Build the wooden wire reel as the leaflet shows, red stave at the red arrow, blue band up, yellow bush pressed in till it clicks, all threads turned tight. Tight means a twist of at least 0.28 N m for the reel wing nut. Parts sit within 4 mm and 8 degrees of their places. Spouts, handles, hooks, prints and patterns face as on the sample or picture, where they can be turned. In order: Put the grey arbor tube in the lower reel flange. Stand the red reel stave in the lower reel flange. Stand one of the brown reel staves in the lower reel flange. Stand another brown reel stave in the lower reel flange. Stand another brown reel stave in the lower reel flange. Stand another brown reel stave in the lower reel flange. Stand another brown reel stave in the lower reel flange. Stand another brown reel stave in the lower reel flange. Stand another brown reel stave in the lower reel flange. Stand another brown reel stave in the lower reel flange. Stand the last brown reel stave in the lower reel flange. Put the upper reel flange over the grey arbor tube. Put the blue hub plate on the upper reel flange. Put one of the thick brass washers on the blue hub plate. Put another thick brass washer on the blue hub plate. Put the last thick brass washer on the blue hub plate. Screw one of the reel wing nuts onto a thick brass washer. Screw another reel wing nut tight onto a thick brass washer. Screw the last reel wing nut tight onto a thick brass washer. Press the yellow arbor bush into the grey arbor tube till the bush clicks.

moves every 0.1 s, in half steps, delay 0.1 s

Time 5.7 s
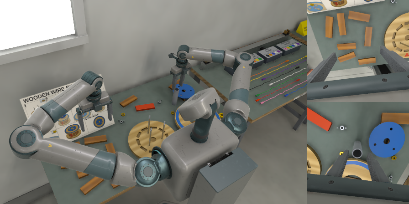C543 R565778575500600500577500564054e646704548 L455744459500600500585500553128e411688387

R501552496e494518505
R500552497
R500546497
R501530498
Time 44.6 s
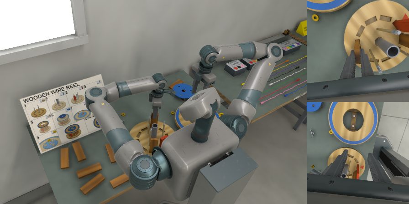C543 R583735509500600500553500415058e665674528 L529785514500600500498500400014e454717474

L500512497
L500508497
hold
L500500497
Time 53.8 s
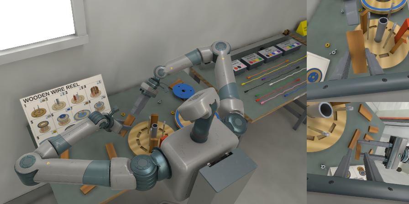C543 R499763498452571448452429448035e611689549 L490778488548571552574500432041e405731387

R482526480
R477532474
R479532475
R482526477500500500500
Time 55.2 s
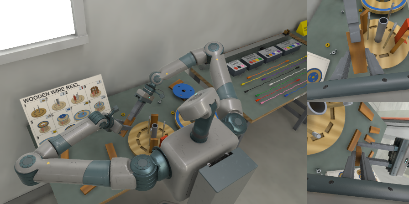C543 R494770492452571448452429448014e602691549 L490778488548571552574500432041e405731387

hold
hold
hold
R506494502 L499494494
R511486508 L494486488
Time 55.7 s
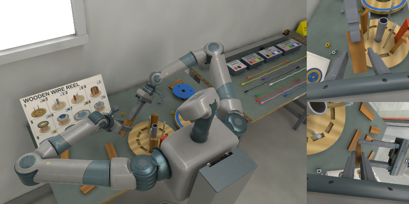C543 R494770492452571448452430448014e602691549 L490778488548571552574500432058e405730387

R523468519501500498500 L476474475499498502500
R538446532504500498500 L450464460493494503500
R558422543509500494500 L417476448480484503500
R577400547518498486500 L381504443465470504500
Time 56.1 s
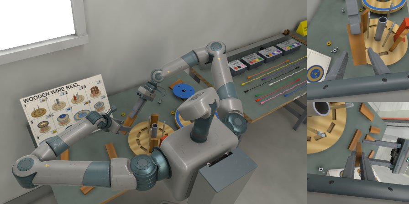C543 R496767495453572448452430447014e606690549 L486775485547572552574499433058e405728382

R594390544529496476500 L357534442454458506500
R604386537540494465500e544360428 L341552444447450509500e504482453
R613396531549492459500e528350412 L335558442447446512500
R621412527552492454500e517354404 L334560441446444513500
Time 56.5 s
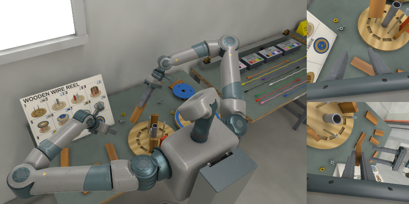C543 R509751503461582458446443438014e617674543 L465778476536583543586489450058e405725370

R630450524555492451500 L333558438450442516504
R637498524554492452500 L335558439448442517500
R627554522547494458500 L334558441452440520500
R602602519536494467500 L334556441452440522500
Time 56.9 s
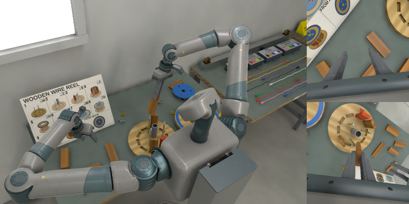C543 R529741507485597483439478424014e621653528 L439787466519594526597485483062e406723366

R568636514522496479500e453526525 L347562445457444523500
R537654507511498488500e445568559 L372570453463454521500
R519652501e447594575 L409570465474466516500
R508640499e450596570 L451562480
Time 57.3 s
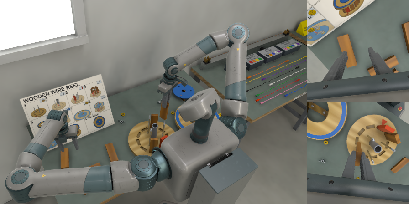C543 R541760510500600499439499420014e615654529 L414797457505600506599494515062e406725368

R505612496e462588561 L478544489
R503580495e474574547
R503548495e487554532
R504524498
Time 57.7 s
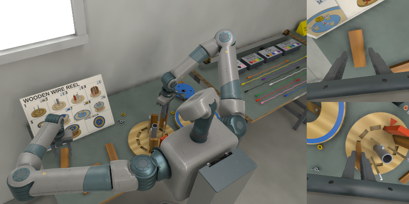C543 R542780510501600500440500420014e608668539 L407806455500600500597500524062e405727370

R503510500
R503502500
hold
hold
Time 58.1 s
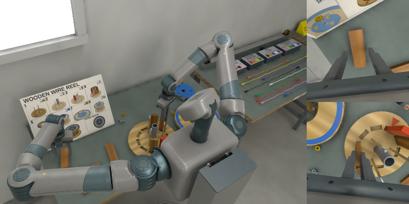C543 R542783510500600500439500420014e608672541 L407806455500600500597500524062e405727370

hold
hold
R504498501
L503498500
hold
hold
R503500500
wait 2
R502502501 L503514500
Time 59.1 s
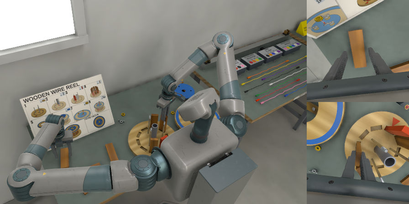C543 R542783510500600500439500420014e608672541 L407806455500600500597500524062e405727370

R500504500 L504528501e499504512
R500508500 L506542499
R501512498 L503542500
R501514498 L503530500
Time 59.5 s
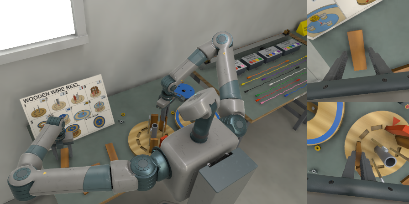C543 R542784510500600500439500420014e607672542 L408811455500600500597500524062e405728371

R503514500 L503514500500500500467
R503512500
R503512500
R503508500502500501500
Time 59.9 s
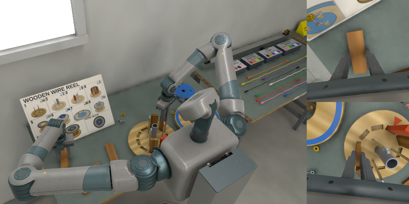C543 R542787510500600500440500420014e606673542 L408814455500600500597500524041e405729371

hold
hold
hold
hold
R503500500500500500510 L503484500
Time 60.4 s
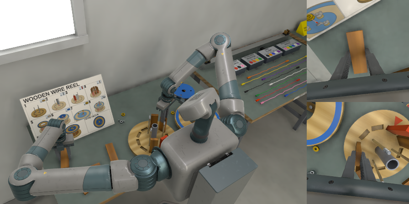C543 R542787510500600500440500420014e606674543 L408814455500600500597500524041e405729372

R503498500500500500508 L506468502503502500500
R503488500 L526444509511510495500
R502472497 L556428518520522490500
R502442497 L596424531536538481500
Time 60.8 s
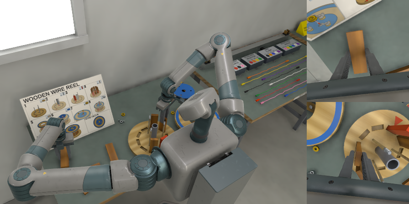C543 R542787510500600500440500420022e606674543 L409810455501600502597499523041e405728370

R496414495499500502500e532458476 L626428543547550475500
R469394485494502505500e523456475 L646434550559556473500e509498445
R435390474486502512500e506464477 L655434554564558472500
R395414457480504518500 L660434555567558474500
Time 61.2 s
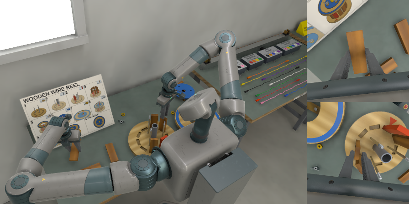C543 R541776509499600499439499420022e610668539 L425799462514597522599486497041e407727363

R366444447474506523513 L660432555571556477500
R349468439471508526500 L658432554574554479500
R342478436469508527500 L657430552574552482500
R340482435468508528500e414548515 L647434546572546485500
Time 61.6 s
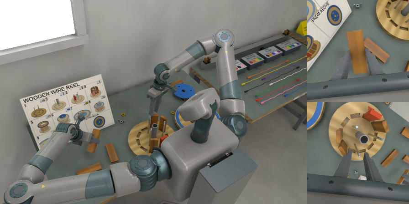C543 R522765502489599487438483423035e604667539 L450789471536580547590482461041e408728356

R343482435468508528500 L631438540565540488500
R354484440471508526500 L601452527551530490500
R372484448474506523500 L569466520537520492500
R403488460480504518500 L541480512
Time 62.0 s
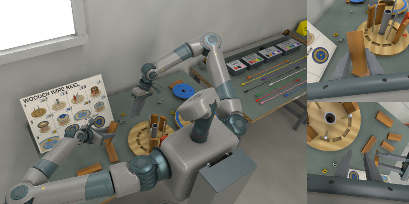C543 R496762491475592472439462431035e590674540 L471780478554557561577495436041e408732356

R434492472485504514500 L523490506511506498500
R464494484
hold
hold
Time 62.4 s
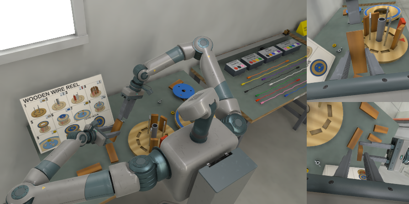C543 R483760486467587464441451436035e582680541 L476778479558550564574500432041e408733357

hold
hold
R499506494
R493516490502500501500
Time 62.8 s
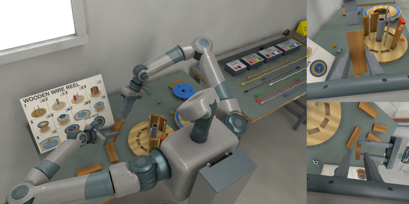C543 R482760485466587463441450437035e582680541 L476778479559550564573500432041e408733357

R487532484
R482542480
R484542481
R487534484
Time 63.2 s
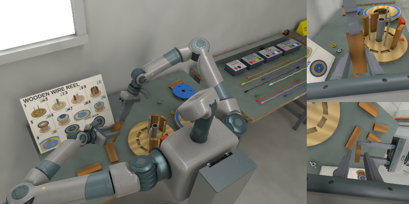C543 R480765483466587464441450436035e578682540 L476778479559550564574500432041e408733357

R494520491
R499510494
hold
R504500498500500500465
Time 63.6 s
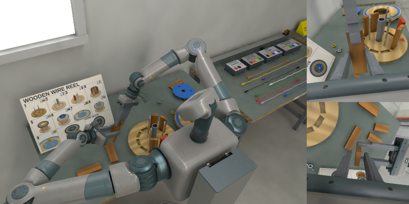C543 R478769482466587464441450436035e575683540 L476778479559550564574500432041e408733357

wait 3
R503498500
hold
hold
L503498500500500500517
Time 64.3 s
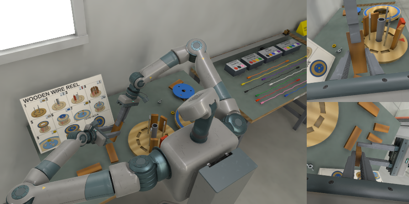C543 R478769481466587464441450436014e575683540 L476778479559550564573500432041e408733357

hold
hold
L504498498
R504492501 L499494494
R509482504 L492488487
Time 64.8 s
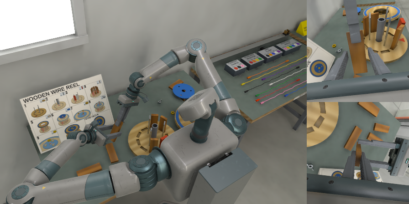C543 R478769482466587464441450436014e575683540 L476778479559550564573500432058e408733357

R521470515504492501500 L476484468497500505500
R538460529510482503500 L458482445492504511500
R558468543520462502500 L445496426483508524500
R575490553533440502500 L439522417473512542500
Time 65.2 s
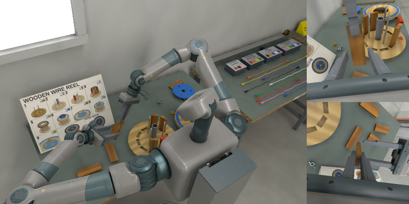C543 R480766484467587464443452433014e578682540 L472776475558552563573501432058e410731352

R586514559542422500500e529506511 L437546413465516553500
R589528561546412498500 L434562414457518560500e494480513
R591532562545406495500 L432566412453518562504
R592532563543404494500 L431564411453520562500
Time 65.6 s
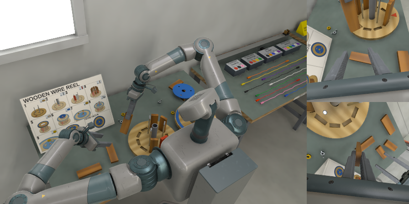C543 R493766493478594472474467409014e584683542 L463781462547574548567506426058e411728347

R591532565542404493500 L429562410452520561500
R591534565539404491500 L429560410450522560500
R581540558535412488500e513506506 L434564416452520557500
R568554549528426488500e503514507 L443572428458518549500
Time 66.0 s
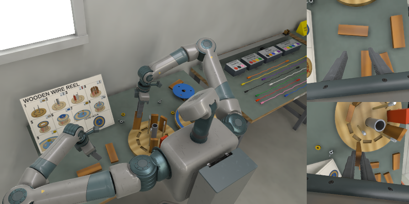C543 R507772503492599487524490404014e588684544 L452792447523595522556505418062e409726352

R549558535520446490500e495518507 L458572448469514537500
R529554518 L476564468481508523500
R514538508 L490544486
R506520502503496500500 L499524494497502505500
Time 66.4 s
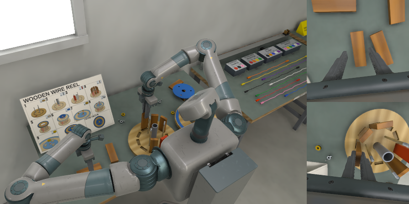C543 R515780510500600499556499417014e589686545 L444803438502600502549500413062e407729360

hold
hold
R504500498
hold
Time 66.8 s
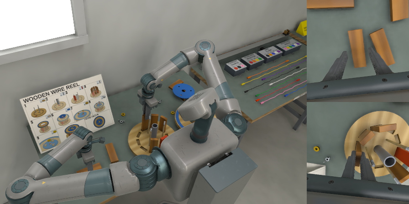C543 R516783510500600500557500418014e588687545 L443806437500600500548500412062e407730361

L503500500
R503502500 L503514500
R502504501 L504528501
R502508501 L504540501
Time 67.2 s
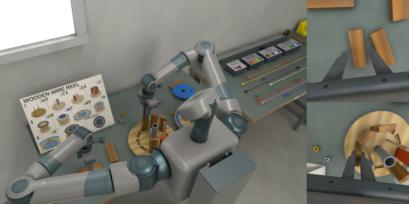C543 R516783510500600500557500418014e588688546 L443807437500600500548500412062e407730361

R500512500 L503540500500502500500
R501514498 L501530498
R504514498 L502516497500500500467
R504512498 L503504500
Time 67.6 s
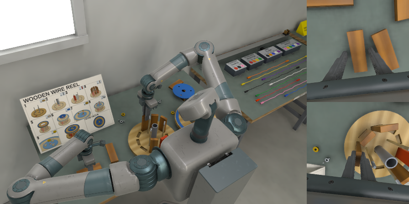C543 R515785510500600500557500418014e587689546 L444813437500600500547500412062e407733362

R503510500
R503508500
hold
hold
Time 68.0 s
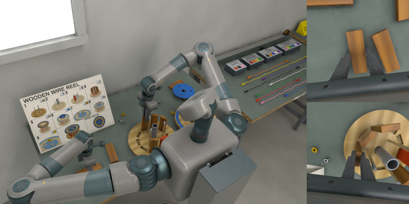C543 R516787510500600500557500418014e587690546 L444814437500600500547500412041e407733362

hold
hold
hold
R503498500
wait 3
R503500500500500500510 L503486500
R503498500500500500508 L503470502500502500500
R503490500 L508444516500508493500
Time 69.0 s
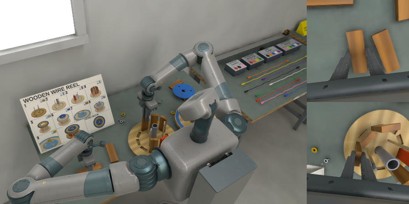C543 R516787510500600500557500418023e587690546 L444813437500600500547500412041e407733362

R503476500 L516424536500518483500
R500448497500498503500 L526416570499530467500
R493426493503494507500 L536416597499544450500
R464418474509482519500 L543418619501552440500
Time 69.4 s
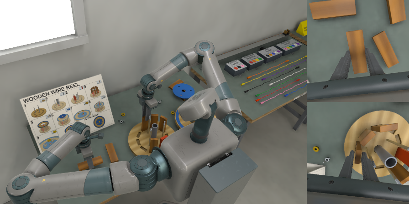C543 R515783510500600500557500418022e588689546 L446802444511599499538495407041e406730365

R430424453516468533500e482454477 L546418628505554435500
R402436435523454543500e463460473 L546416628510554434500
R388444423526448550513e452466471 L546416626513552433500
R384450418529446552500 L543422616514546439500
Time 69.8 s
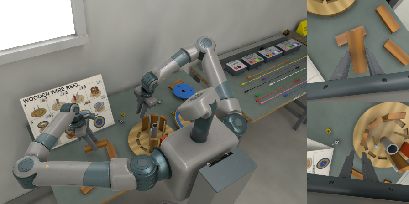C543 R504771503482598507569518430022e586681543 L452790464544589492505489401041e405730383

R383452417533446553500 L537432603514540446500
R383450417536448553500 L529448577510530458500
R385452416537450551500e423500467 L522462552509520470500
R398464423535456547500e425512471 L513478526e510504541
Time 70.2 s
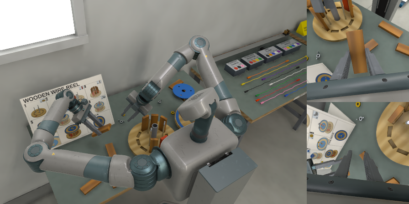C543 R485764490452586515576549458035e576677537 L457780480566574485481497402041e407734403

R415480433531462539500 L507488510503504492500
R444500455522474528500 L505494503
R469514475
R488516489
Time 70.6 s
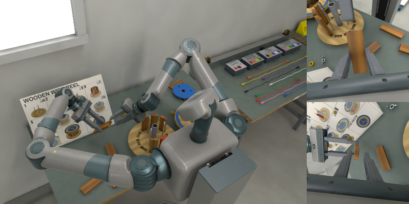C543 R472761480433572516570569483035e565679533 L458778482569571485478500402041e408734407

hold
hold
hold
hold
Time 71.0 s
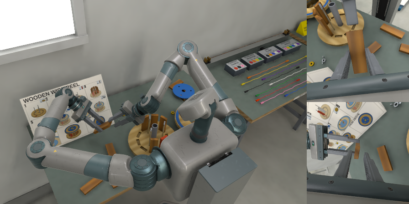C543 R471763480431571516569571484035e562682533 L458778483569571485478500402041e408734408

hold
hold
R495504504
R487512505500498500500
R473524507
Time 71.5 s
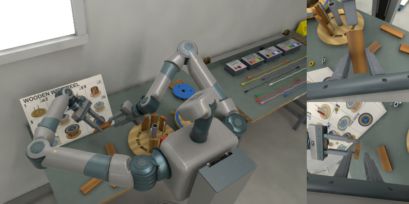C543 R470764480431571516569571484035e562683533 L458778482569571485478500402041e408734408

R465534507
R465534507e473528496
R474528506e480524498
R485516504500500500500
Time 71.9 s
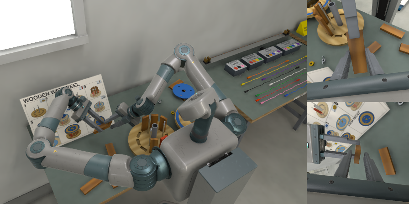C543 R464769481431571515569570485035e559687533 L458778483569571485478500402041e408734408

R494508501
hold
R503500500500500500466
R503498500
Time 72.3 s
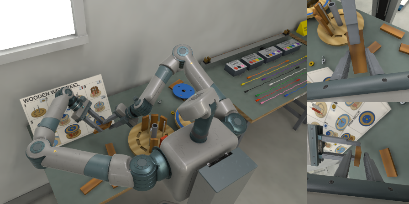C543 R463771482432571515570570485035e557689532 L458778482569571485478500402041e408734408

hold
hold
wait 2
L503498500500500500517
L501498498
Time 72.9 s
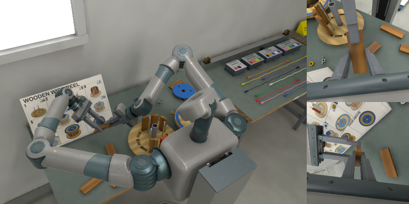C543 R463771482431571515569570485014e557689533 L458778482569570485478500402041e408734408

hold
hold
R507492497 L498492499
R515484496 L492484501
